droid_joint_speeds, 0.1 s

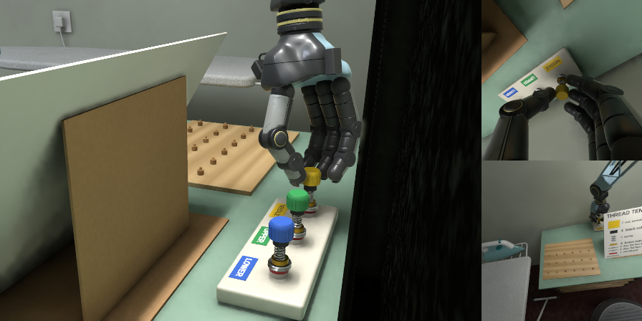R joints -2 45 7 97 -26 33 -19, 801 40 857, 15 -14 -98, 68 73 0, 23, tips 0 -23 176, 30 16 177, 0 23 178, -30 16 177. Torso joints 497. Camera 843 -566 1077, -21 92 -34, 97 23 2

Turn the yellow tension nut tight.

[0.15, -0.05, 0.16, 0.11, -0.14, -0.14, -0.44, 0.86, 0.000, -0.021, 0.005, 0.000, 0.000, 0.000, 0.000, 0.025, 0.005, 0.000, 0.000, 0.000, 0.000]
